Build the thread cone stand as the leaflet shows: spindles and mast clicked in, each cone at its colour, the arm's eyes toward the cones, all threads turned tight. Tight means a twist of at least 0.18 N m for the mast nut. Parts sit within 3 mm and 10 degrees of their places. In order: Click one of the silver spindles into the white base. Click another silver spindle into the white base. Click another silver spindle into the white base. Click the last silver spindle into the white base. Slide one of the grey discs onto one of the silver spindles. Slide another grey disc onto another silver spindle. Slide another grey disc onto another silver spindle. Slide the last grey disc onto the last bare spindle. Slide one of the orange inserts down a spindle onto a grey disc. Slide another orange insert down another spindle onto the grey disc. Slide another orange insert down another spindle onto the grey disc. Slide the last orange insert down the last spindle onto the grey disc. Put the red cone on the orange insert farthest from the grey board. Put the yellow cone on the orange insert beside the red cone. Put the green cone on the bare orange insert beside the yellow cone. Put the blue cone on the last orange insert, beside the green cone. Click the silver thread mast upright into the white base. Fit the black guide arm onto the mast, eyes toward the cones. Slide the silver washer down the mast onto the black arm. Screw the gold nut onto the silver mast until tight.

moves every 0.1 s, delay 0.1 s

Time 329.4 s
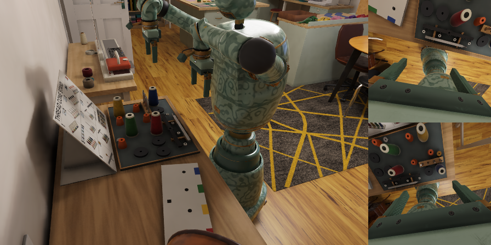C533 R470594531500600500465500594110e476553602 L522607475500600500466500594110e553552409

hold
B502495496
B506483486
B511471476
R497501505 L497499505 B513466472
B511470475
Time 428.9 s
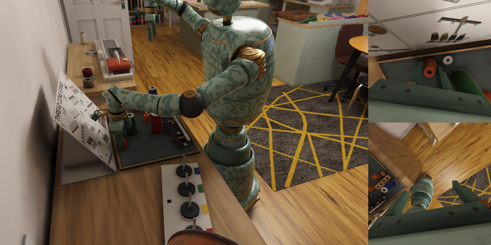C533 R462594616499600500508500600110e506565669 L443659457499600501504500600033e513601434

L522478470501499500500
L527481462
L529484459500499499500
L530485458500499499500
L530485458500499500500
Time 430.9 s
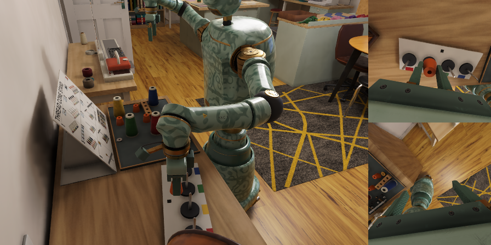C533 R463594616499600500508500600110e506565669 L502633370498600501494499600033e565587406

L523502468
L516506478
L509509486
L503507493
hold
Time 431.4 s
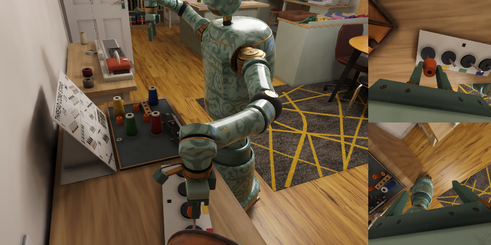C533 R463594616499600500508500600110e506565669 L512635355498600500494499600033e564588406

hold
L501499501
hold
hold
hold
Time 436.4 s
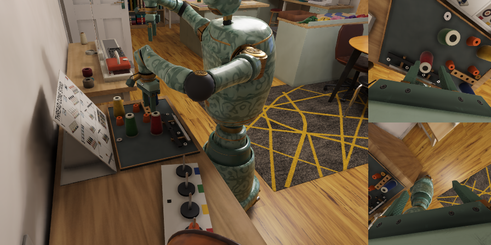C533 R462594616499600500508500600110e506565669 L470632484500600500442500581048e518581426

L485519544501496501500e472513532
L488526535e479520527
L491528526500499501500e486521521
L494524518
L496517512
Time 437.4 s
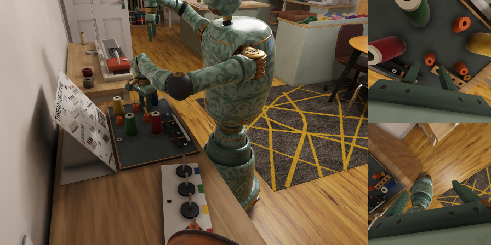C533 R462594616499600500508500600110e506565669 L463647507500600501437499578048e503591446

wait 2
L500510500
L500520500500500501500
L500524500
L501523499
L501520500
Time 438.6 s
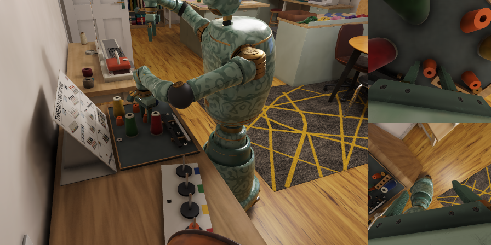C533 R462594616499600500508500600110e506565669 L462661507499600501437499578048e504600447

L501500500500500500460
L500499500500500500460
L500499500500500500490
L500499500500500500490
L501499500500500500490
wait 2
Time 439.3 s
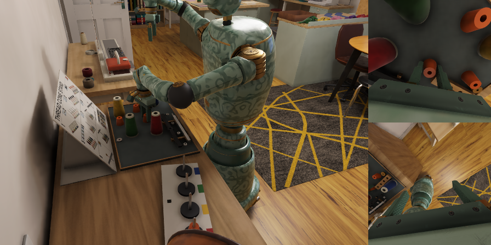C533 R462594616499600500508500600110e506565669 L462661507499600501437499578033e504600447

L500500500
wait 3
L502488497
L503475494
L505464487
L508457480
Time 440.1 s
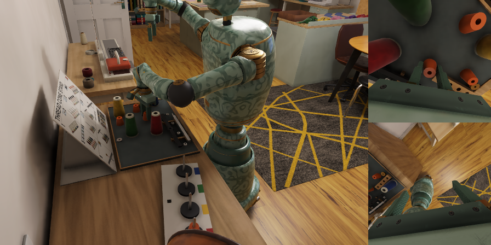C533 R462594616499600500508500600110e506565669 L463656505499600501437498578033e504596445

L510454476e512472479
L511455474
L513462468
L515472462
L518485455
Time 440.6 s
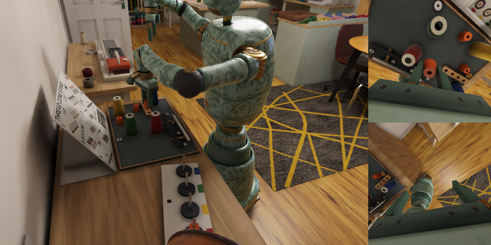C533 R462594616499600500508500600110e506565669 L468633492498600501437498578033e512581433

L519495451
L520500449e539507470
L520501449
L520501449
L520501450
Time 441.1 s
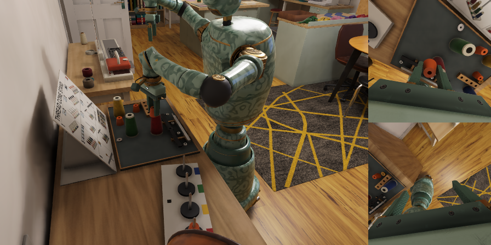C533 R462594616499600500508500600110e506565669 L478629466498600501437498578033e532581416

L520501449
L520501449
L520501450
L520501450
L519500449
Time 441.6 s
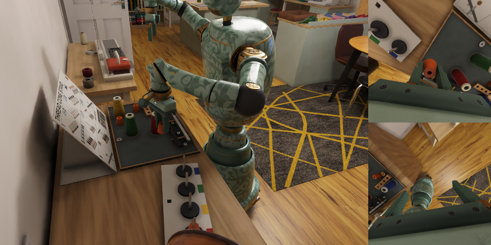C533 R462594616499600500508500600110e506565669 L488630438498600501437498578033e554584407

L519500450
L520501451
L520501450
L519500450
L519501450
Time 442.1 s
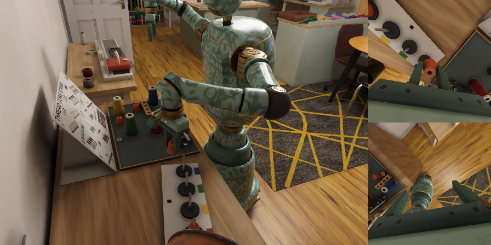C533 R462594616499600500508500600110e506565669 L497630413498600501437498578033e571585406

L519501451
L519501452
L517502456
L514505463
L510508474
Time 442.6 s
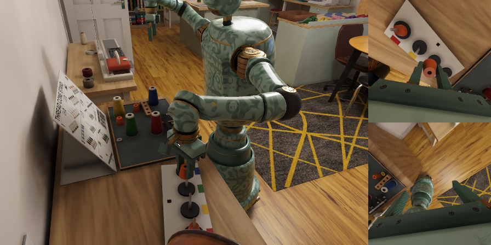C533 R463594616499600500508500600110e506565669 L507631383498600501437498578033e577585406

L506510484
L503507492
hold
hold
hold
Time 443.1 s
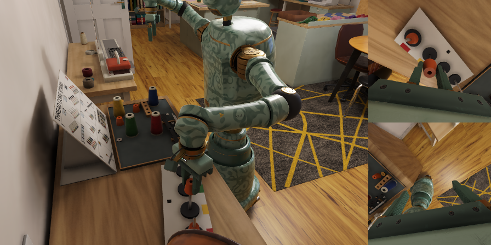C533 R462594616499600500508500600110e506565669 L510635375498600500437498578033e577585406

hold
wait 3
L500505501
L499510501
L499513501
L500515500
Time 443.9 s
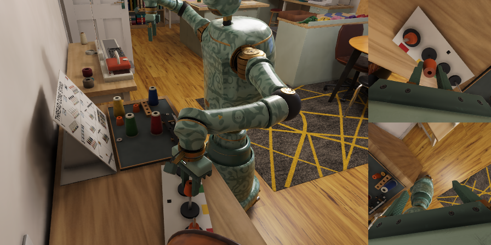C533 R463594616499600500508500600110e506565669 L510638375498600500437498578033e577586406

L501520500499500501500
L500526500
L500528500
L500525500
L500519500
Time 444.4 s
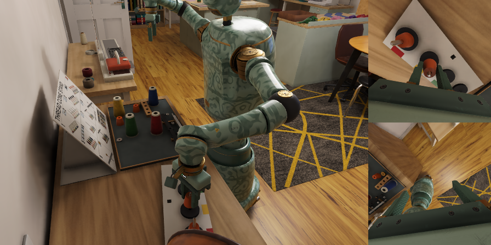C533 R463594616499600500508500600110e506565669 L510651375497600500437499578033e577588406

L500513500
L500506500
L500501500500500500500
hold
hold
L500500501500500500511
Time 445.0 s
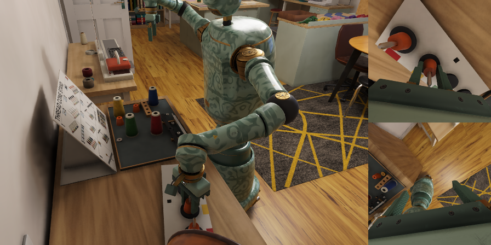C533 R463594616499600500508500600110e506565669 L510656375497600500437498578033e576589406

hold
hold
hold
L501493500
L501481500
L499468502
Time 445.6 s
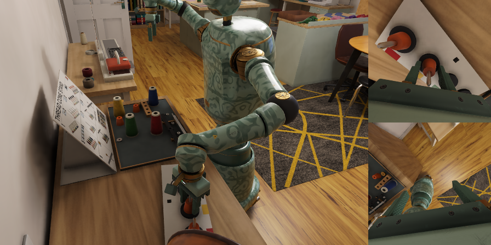C533 R462594616499600500508500600110e506565669 L510655375497600500437499578044e576589406

L497457505
L492458513
L484469526500498500500
L476481537501497500500
L472491542501497499500e482497499
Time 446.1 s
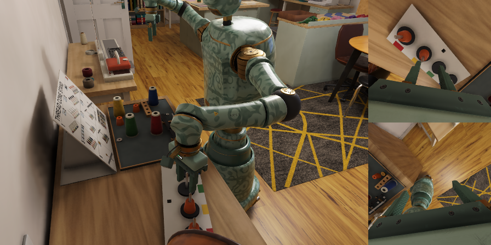C533 R463594616499600500508500600110e506565669 L506636382497600499436498577044e576586406

L471497545500496499500
L471498545500496500500
L471499545501496500503
L471499545501496500500
L472498545501496500500
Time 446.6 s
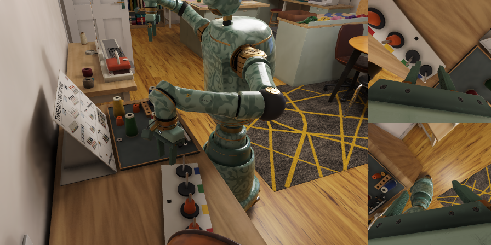C533 R463594616499600500508500600110e506565669 L492633403498600500431499573044e564585406

L472498545501496500500
L471498545500495500500
L471498545500495501500
L472499545501495501500
L472498545501496500500
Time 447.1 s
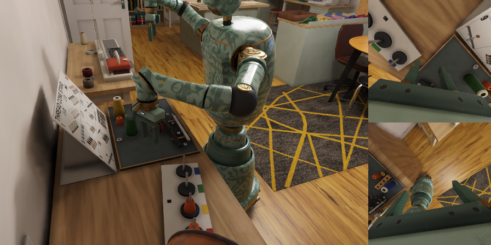C533 R462594616499600500508500600110e506565669 L475633431499600500425499566047e545585410

L471498545500496500500
L471498545500495500500
L471498545500495501500
L472498545500496501500
L472499545501496501500
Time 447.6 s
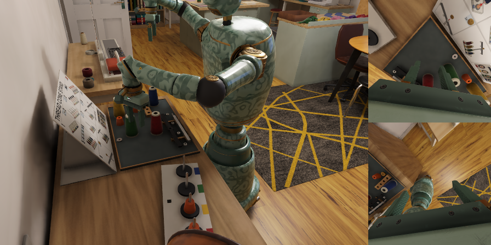C533 R462594616499600500508500600110e506565669 L460632456499600500419499559047e524582421

L471499544501496501500
L471499544500496501500
L471499545500496501500
L472504544500496501500
L474514541500497500500
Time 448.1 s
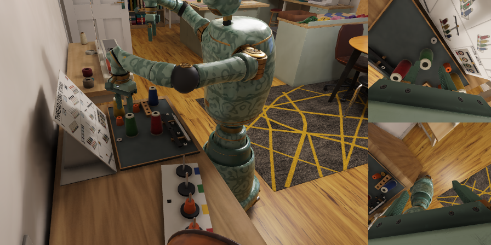C533 R462594616499600500508500600110e506565669 L446632478499600500415499553047e506580441

L478523535501498500500
L483528526501499501500
L488527518
L491521513
L494513508
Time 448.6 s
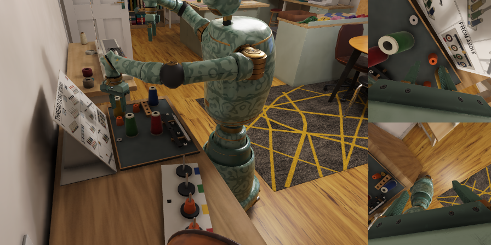C533 R462594616499600500508500600110e506565669 L433643498500600501413500549047e496587461

L498506502
L500501499500500501500
hold
hold
hold
